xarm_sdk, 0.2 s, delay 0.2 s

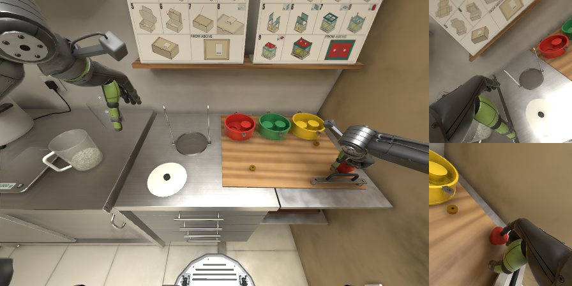R 448 -504 57, 2 -4 -100, 28 -96 5, 42, tips 15 8 125, 15 87 126, 6 43 74, -9 40 66, -21 39 60. L 430 231 317, 0 0 -100, -100 0 0, 96, tips 15 12 123, 21 -106 124, 4 -106 125, -13 -107 122, -28 -104 102. Base. Head 0 46. Camera 98 4 541, 70 0 -72, 0 -100 0
right.set_servo_cartesian([448.2, -504.0, 57.0, 177.4, -0.4, 16.4])
right.set_gripper_position(372)
right.move_thumb(15.4, 8.0, 124.7)
right.move_index(15.3, 86.7, 125.7)
right.move_middle(6.4, 43.4, 73.9)
right.move_ring(-9.5, 39.9, 66.2)
right.move_little(-21.0, 39.4, 59.8)
left.set_servo_cartesian([429.6, 230.9, 317.0, -179.8, -0.1, -89.9])
left.set_gripper_position(850)
left.move_thumb(15.0, 12.0, 123.1)
left.move_index(21.1, -105.6, 124.2)
left.move_middle(4.0, -106.2, 125.3)
left.move_ring(-12.5, -106.9, 121.5)
left.move_little(-28.1, -104.4, 102.2)
base.move(0.0, 0.0, 0.0)
head.move(0.0, 45.8)

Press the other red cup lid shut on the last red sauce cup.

right.set_servo_cartesian([453.6, -515.3, 68.1, 180.1, 0.1, 16.8])
right.set_gripper_position(353)
right.move_thumb(15.3, 8.1, 124.7)
right.move_index(15.5, 84.1, 126.2)
right.move_middle(6.4, 43.4, 74.0)
right.move_ring(-9.5, 39.8, 66.2)
right.move_little(-20.8, 39.4, 59.9)
left.set_servo_cartesian([433.0, 228.0, 316.6, -180.0, 0.1, -89.9])
base.move(0.1, -0.1, 0.0)
